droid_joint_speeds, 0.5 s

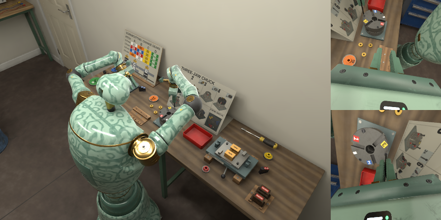R joints 115 6 -101 74 -105 103 -87, 529 8 163, -1 0 -100, 86 52 0, 5. L joints 70 76 -43 121 153 -92 -18, 396 230 231, 0 -71 -70, -100 0 0, 22. Torso joints 271. Base. Camera -298 -771 1212, 49 51 -71, 70 -72 -3

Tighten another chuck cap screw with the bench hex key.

[-0.08, 0.02, 0.03, 0.04, -0.08, -0.02, 0.04, 1.00, 0.00, 0.00, 0.00, 0.00, 0.00, 0.00, 0.00, 0.80, 0.000, 0.000, 0.000, 0.000]
